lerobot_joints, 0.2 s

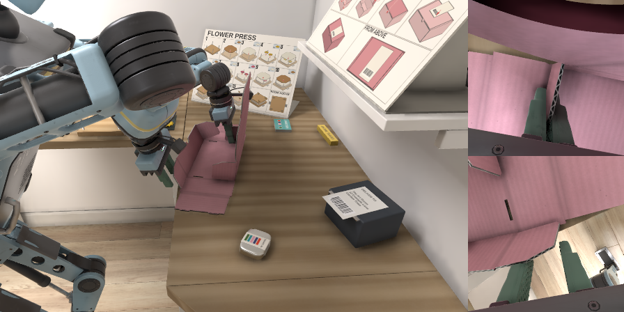R joints 141 4 -122 122 69 -51 149, 387 38 30, 29 21 -93, -35 -89 -31, 32. L joints 108 45 -88 94 75 -73 29, 590 236 17, 23 -9 -97, -36 -93 0, 3. Torso joints 382. Base. Camera 401 -663 517, 18 83 -53, 98 -21 2
{"right_j1.pos": 140.7, "right_j2.pos": 4.0, "right_j3.pos": -121.6, "right_j4.pos": 121.5, "right_j5.pos": 69.1, "right_j6.pos": -50.9, "right_j7.pos": 148.9, "right_grip.pos": 29, "left_j1.pos": 108.1, "left_j2.pos": 44.9, "left_j3.pos": -87.6, "left_j4.pos": 93.5, "left_j5.pos": 75.3, "left_j6.pos": -72.7, "left_j7.pos": 29.1, "left_grip.pos": 2, "t1.pos": 382.1, "forward.pos": 0.0, "left.pos": 0.0, "turn_left.pos": 0.0}

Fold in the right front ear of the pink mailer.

{"right_j1.pos": 139.8, "right_j2.pos": 7.0, "right_j3.pos": -122.6, "right_j4.pos": 115.3, "right_j5.pos": 75.2, "right_j6.pos": -46.8, "right_j7.pos": 137.4, "right_grip.pos": 27, "left_j1.pos": 106.9, "left_j2.pos": 44.1, "left_j3.pos": -88.4, "left_j4.pos": 92.0, "left_j5.pos": 74.8, "left_j6.pos": -71.6, "left_j7.pos": 28.5, "left_grip.pos": 4, "t1.pos": 381.9, "forward.pos": 0.0, "left.pos": 0.0, "turn_left.pos": 0.0}
